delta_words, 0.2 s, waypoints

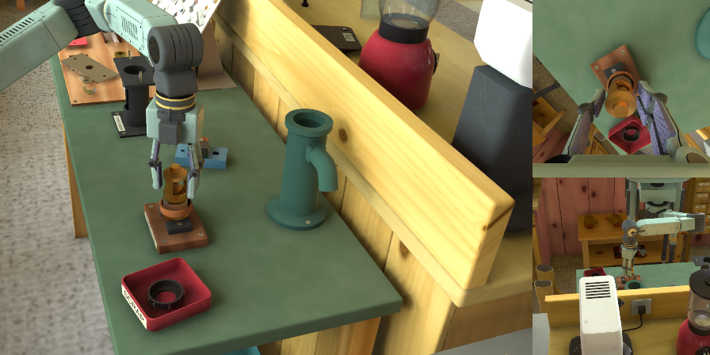R -109 612 910, 0 100 0, 99 0 -14, 51. Camera 718, 4 54 84, 100 -8 0

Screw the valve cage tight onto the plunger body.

R left 1 ccw 20
